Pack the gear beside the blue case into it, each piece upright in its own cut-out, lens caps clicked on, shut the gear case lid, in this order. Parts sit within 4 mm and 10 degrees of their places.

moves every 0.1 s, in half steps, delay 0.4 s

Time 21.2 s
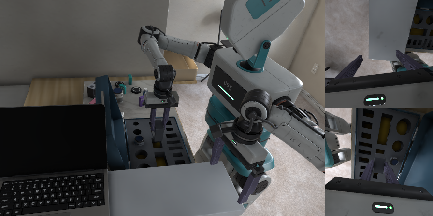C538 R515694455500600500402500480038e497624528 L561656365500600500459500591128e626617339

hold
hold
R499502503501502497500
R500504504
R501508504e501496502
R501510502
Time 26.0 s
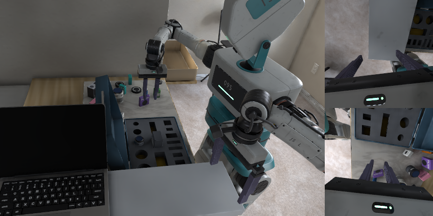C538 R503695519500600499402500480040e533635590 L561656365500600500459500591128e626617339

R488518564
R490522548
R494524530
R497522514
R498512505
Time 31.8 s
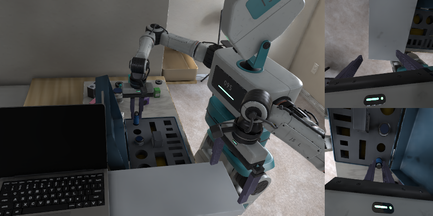C538 R490702483500600500402500480023e503631557 L561656365500600500459500591128e626617339

R500512500
R500512500
R500510500
R500510500
R500512500
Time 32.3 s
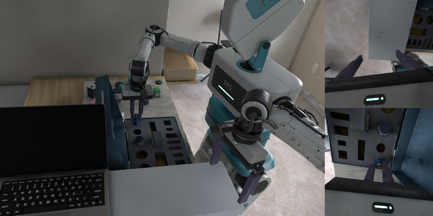C538 R490705483501600500402501480023e503633557 L561656365500600500459500591128e626617339

R500512500
R500510500
R500508500
R500506500
hold
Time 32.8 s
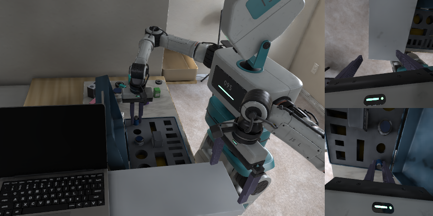C538 R490708483501600500402501480023e503634556 L561656365500600500459500591128e626617339

hold
R500502500500500500510
hold
hold
hold
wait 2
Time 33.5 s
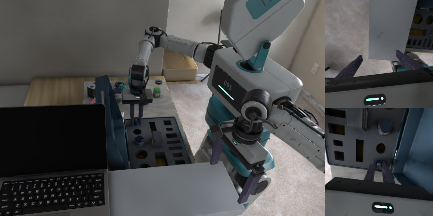C538 R490710483500600500402500480024e503634556 L562656365500600500459500591128e626617339

R500480500e501486502
R500458500e502474499
R500444504e505476509
R504440516500498500540e510482515
R505452549500488500540e525486544
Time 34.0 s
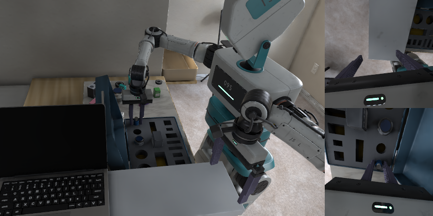C538 R490708483501600500402501480033e503633556 L561655365500600500459500591128e626616339

R511474581502480499540
R513490600500476500540
R514500606500476500525
R514506608502476499500
R514508606502474499500
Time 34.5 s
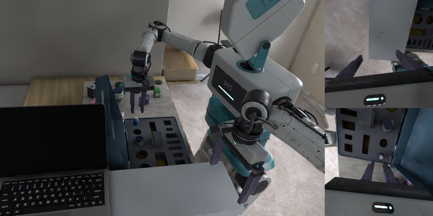C538 R491696490500600500403500474038e506629562 L561656365500600500459500591128e626617339

R513512600502476499500
R512516589502478499500
R509522571502482499500
R507526553502486499500
R504526533502492499500
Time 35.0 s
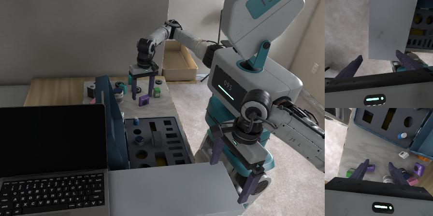C538 R495696519500600499412499452074e526634585 L561656365500600500459500591128e626617339

R501522515
R500514504
R501506502500500500500
hold
hold
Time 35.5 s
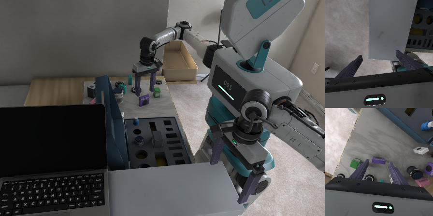C538 R497703534500600500419500441074e541638595 L561656365500600500459500591128e626617339

R499510498
R499522498
R499528498
R500530500
R500524500
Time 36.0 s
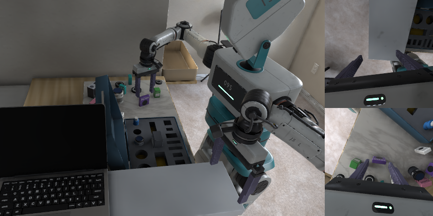C538 R497705535500600500419500441074e542638595 L561656365500600500459500591128e626617339

R500514500
R500506500
R500502500
hold
R500500500500500500460
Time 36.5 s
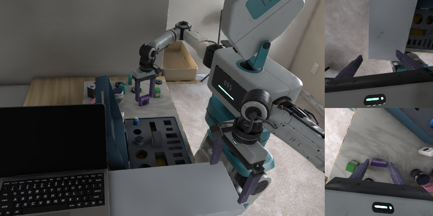C538 R497712535500600500419500441074e541638595 L561656365500600500459500591128e626617339

R500500500500500500460
R500500500500500500460
R500500500500500500460
R500500500500500500490
R500500500500500500490
R500500500500500500490
